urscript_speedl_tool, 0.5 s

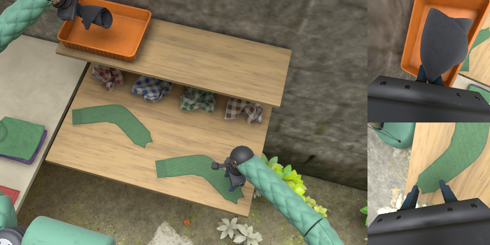R 193 1613 576, -12 99 -9, -23 6 97, 53. L -366 1204 1085, 30 89 35, -16 41 -90, 9. Base. Camera 1705, 0 89 46, 100 -1 0

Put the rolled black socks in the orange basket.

speedl(in_tool([-0.030, -0.014, 0.012, -0.02, -0.20, -0.70]), a=5) # right
rq_move(126) # right
speedl(in_tool([-0.021, -0.040, 0.052, -0.02, 0.01, 0.01]), a=5) # left
rq_move(242) # left
set_base([0.000, 0.000, 0.000])
